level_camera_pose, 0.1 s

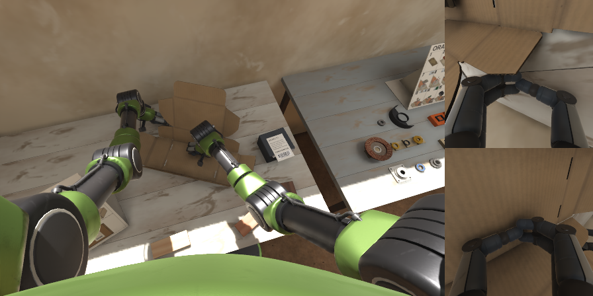R -124 897 418, -52 84 19, -82 -54 16, 0, tips 0 -3 128, 12 5 131, -12 5 131. L -264 880 563, 63 78 6, -76 59 27, 0, tips 0 4 128, 12 -5 130, -12 -4 130. Base. Camera 902, 0 90 44, 100 0 0
R469724354448584519418446516000t500500500i500500500m500500500 L434720391563578506424559527000t500500500i500500500m500500500 B500500500

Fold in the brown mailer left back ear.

R469727354445582519419443515000t500498500i500499499m500499499 L430719383565576503427562528000t500499500m500500499
